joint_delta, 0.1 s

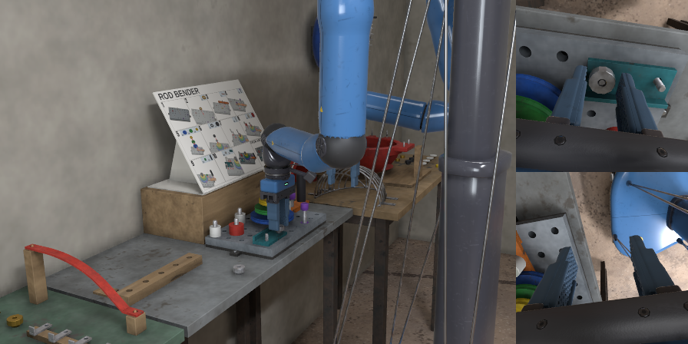R joints -14 -24 124 0 -101 -82, 281 -165 138, 0 0 -100, -99 -11 0, 58. L joints -31 -6 96 0 -90 34, 351 49 62, 0 0 -100, -5 100 0, 34. Torso joints 823. Base. Camera -472 1233 546, 58 -78 -23, -80 -59 -2

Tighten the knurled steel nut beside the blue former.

L500499500500501770500 B500500500
